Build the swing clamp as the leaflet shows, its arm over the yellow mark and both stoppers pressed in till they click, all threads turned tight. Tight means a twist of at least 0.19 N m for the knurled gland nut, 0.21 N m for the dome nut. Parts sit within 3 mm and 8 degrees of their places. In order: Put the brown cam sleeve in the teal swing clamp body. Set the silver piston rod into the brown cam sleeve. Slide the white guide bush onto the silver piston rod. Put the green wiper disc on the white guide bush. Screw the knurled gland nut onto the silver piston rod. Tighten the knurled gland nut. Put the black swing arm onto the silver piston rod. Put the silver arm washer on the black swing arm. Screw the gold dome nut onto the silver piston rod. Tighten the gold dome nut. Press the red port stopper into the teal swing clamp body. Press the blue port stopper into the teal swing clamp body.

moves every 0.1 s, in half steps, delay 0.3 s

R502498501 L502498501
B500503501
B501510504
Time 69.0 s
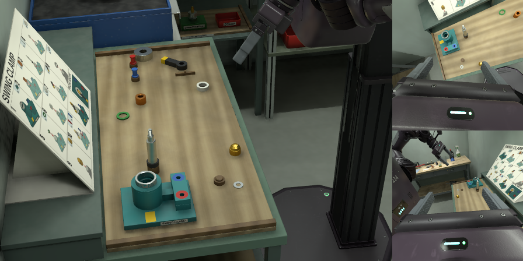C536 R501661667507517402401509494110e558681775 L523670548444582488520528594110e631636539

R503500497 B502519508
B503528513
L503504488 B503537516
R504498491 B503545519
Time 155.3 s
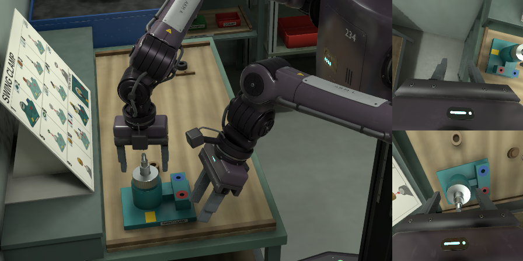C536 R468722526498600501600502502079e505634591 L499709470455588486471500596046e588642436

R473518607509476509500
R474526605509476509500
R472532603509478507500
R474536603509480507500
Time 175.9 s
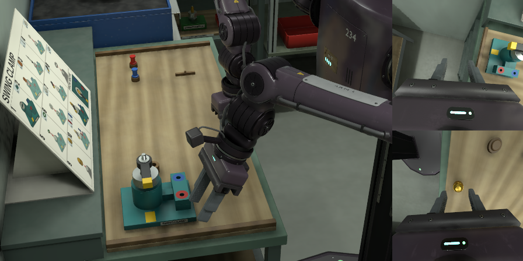C536 R521739568500600500409499459048e507631630 L499709471455588486471500596046e588642436

R502500500
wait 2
R500516502
R500534500e482532490
R502540500e479546491
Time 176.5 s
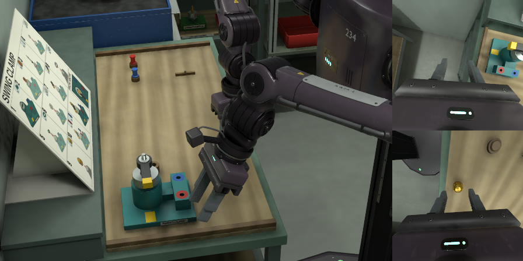C536 R521739568500600500409499459048e507631630 L499709471455588486471500596046e588642436

R502538500500500498460e483548492
R502530500500500500460e487536496
R502520502500500500460
R502508502500500500460
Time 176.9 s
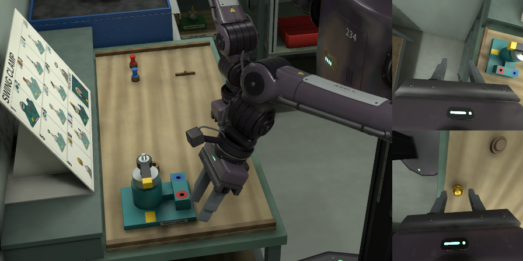C536 R521746567500600500409500459048e503639628 L499709470455588486471500596046e588642436

R502500502500500500472
hold
hold
hold
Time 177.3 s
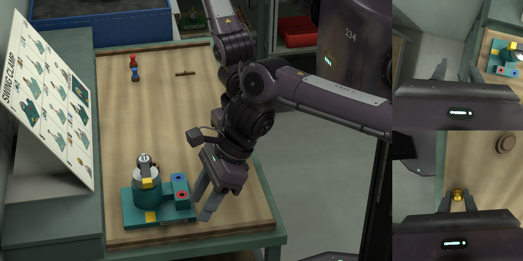C536 R521749567500600500409500459027e502641628 L499709471455588486471500596046e588642436

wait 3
R502490502 L490498514510492499500
R500478500 L478498527524484499500
R488462490498496502500 L469500539538476497500
R475448477495494505500 L466500543548468495500
R463448465488492514500 L466500543555462490500
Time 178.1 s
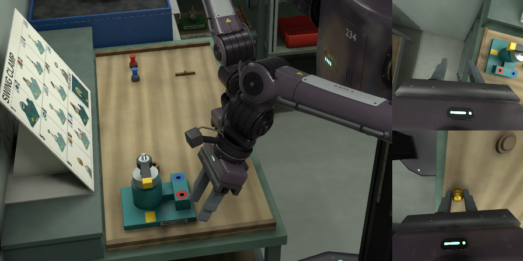C536 R521748567500600500409500459027e502640628 L497709472456589489467495594046e586643437

R456458458481492523500 L470498543557462486500
R451464454480490527500 L470498543556462482500
R451464454480490529500e507486505 L471498540555460478500
R447462451480490529500e506486503 L473496540553460474500
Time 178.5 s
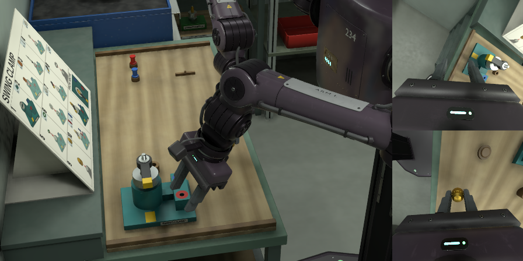C536 R514738561493600493411491454027e505635631 L489709481462591513443465575046e581647438

R442458446482488527500e504490497 L473496538552464470500
R435454440491484519500e500486484 L471496540552464466500
R433450439501482510500 L471496540549466463500
R433450437508484501500 L471496540546468457500
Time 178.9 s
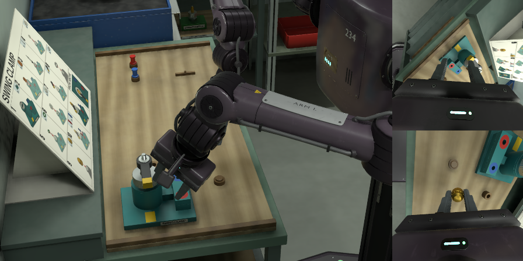C536 R502730550473594477420465451027e506633631 L482709490470586540418455536046e574652441

R437452440511484494500 L471498538544470455500
R447458451516486488500 L477510536539476458500
R458466461522488481500 L484524532531482465500
R465468465525490476500 L492534527517488479500
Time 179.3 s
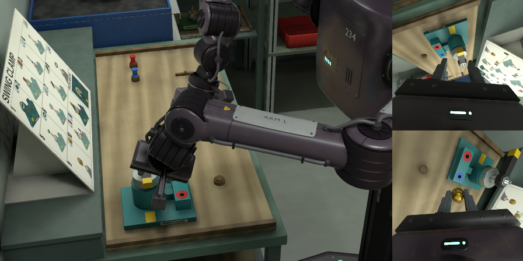C536 R487720536472593475429463441027e506628621 L475708499481574564403477498046e563658448

R465470467525492476500 L499540522505496493476
R467472466521492479500 L503534518
R467476468516492482500 L502524514
R472488474509494491500 L501510510
